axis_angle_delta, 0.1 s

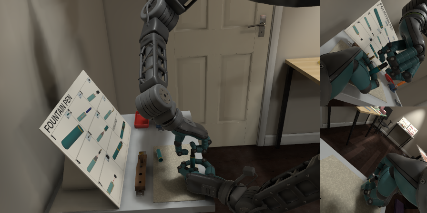R 220 1 77, -1 1 -100, -99 -16 1, 13, tips 17 27 107, 17 67 108, 7 44 74, -10 40 66. L 224 -12 45, 16 -99 0, -99 -16 1, 3, tips 18 -33 107, 19 -58 107, 6 -45 63, -10 -43 56. Base. Camera 309 643 559, 0 -90 -44, -100 3 -6

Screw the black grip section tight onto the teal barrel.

right position: 0.0 0.1 0.0; rotation: -0.96 -0.22 -0.20 0.1; gripper: 1.4; thumb: 0.0 0.0 0.0; index: 0.0 0.0 0.0; middle: 0.0 0.0 -0.1; ring: 0.0 0.0 0.0
left position: 0.0 0.0 0.0; gripper: 0.0; thumb: 0.0 -0.6 -0.3; index: 0.1 0.5 -0.2; middle: 0.0 0.0 0.0; ring: 0.0 0.0 0.0
base: 0.0 0.0 0.0
